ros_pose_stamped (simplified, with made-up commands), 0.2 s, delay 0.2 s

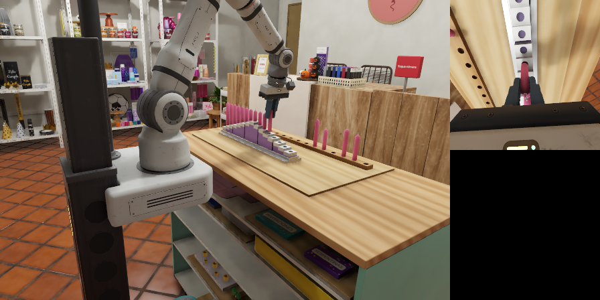R 543 117 160, 0 19 -98, -100 1 0, 15. Base. Camera -245 -820 409, 50 81 -31, 85 -52 1
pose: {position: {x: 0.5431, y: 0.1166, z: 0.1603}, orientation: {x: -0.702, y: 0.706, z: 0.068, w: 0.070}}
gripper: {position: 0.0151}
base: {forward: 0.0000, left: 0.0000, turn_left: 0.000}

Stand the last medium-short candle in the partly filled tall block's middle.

pose: {position: {x: 0.5432, y: 0.1168, z: 0.1572}, orientation: {x: -0.702, y: 0.706, z: 0.068, w: 0.070}}
gripper: {position: 0.0093}
base: {forward: 0.0001, left: 0.0000, turn_left: 0.000}
